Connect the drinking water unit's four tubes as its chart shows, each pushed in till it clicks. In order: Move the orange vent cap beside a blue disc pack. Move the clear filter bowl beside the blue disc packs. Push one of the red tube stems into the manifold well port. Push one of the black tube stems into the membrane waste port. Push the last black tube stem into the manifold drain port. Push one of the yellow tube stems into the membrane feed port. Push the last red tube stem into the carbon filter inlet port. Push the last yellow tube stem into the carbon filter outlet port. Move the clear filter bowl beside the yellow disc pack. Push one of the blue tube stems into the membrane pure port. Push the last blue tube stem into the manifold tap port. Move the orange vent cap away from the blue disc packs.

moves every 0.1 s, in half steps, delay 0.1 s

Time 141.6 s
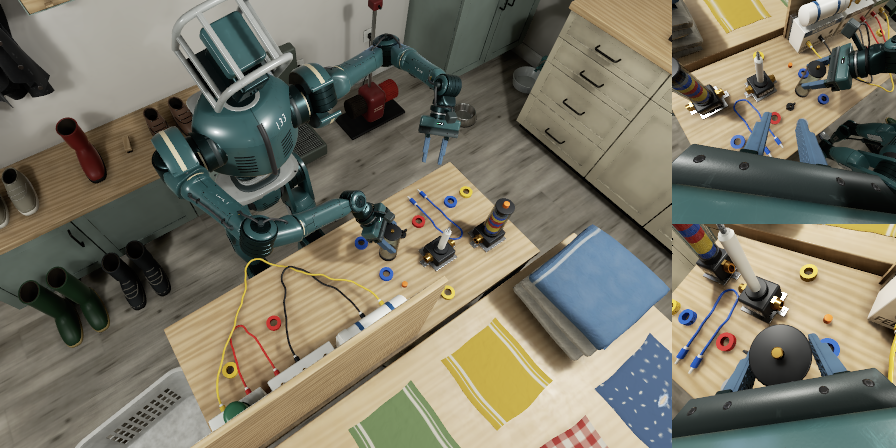C560 R543794401562576482472500404066e450727370 L569752445487577437402500520035e539729542

hold
R500500500500500500497
hold
R500500500500500500497
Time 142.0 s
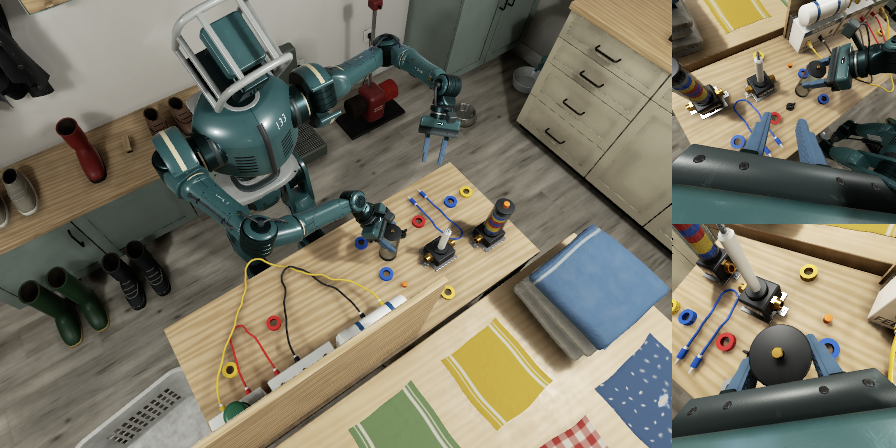C560 R543794401562576482472500404060e450727370 L569752445487577437402500520035e539729542

hold
R500500500500500500497
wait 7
R500498500
R500490500
R500478500
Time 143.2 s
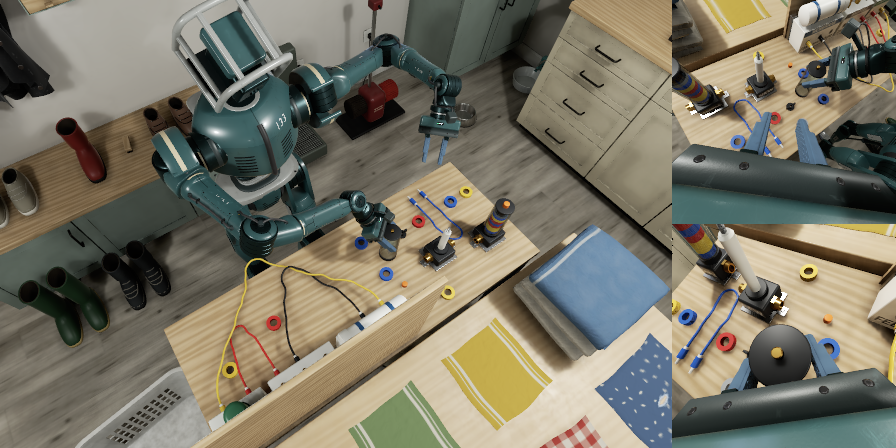C560 R543793401562576482472500404057e450727370 L569752445487577437402500520035e539729542

R500468500e500472498
R500462500
R500458502
R498456500
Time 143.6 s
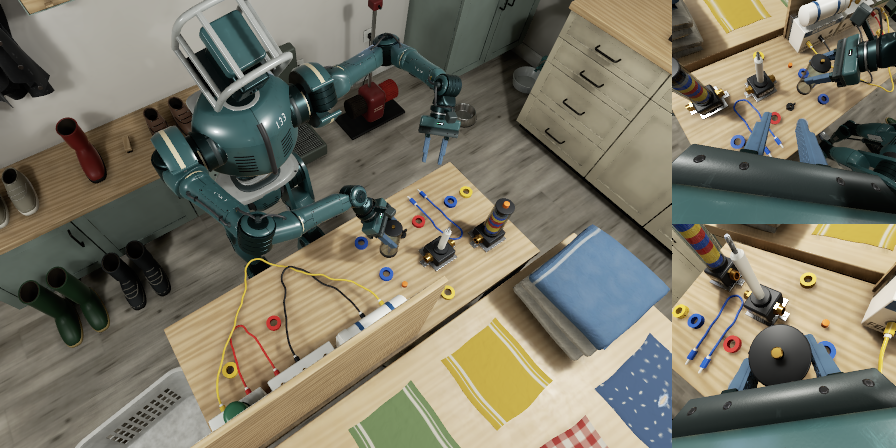C560 R543787401562576482472500404057e450722370 L569752445487577437402500520035e539729542

R493458495
R487464487500502500500
R473472475500504500500
R456484460500506500500
